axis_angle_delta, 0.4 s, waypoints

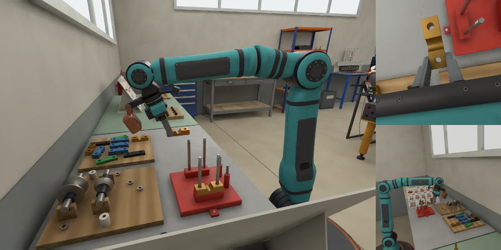R 569 -107 1020, -37 -1 -93, 0 100 -1, 28. Base. Camera 667 551 1282, -23 -91 -34, -97 25 -1

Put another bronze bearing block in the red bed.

position: -4.8 8.0 2.1; rotation: 0.54 0.62 -0.57 0.9; gripper: 0.0
base: 0.0 0.0 0.0
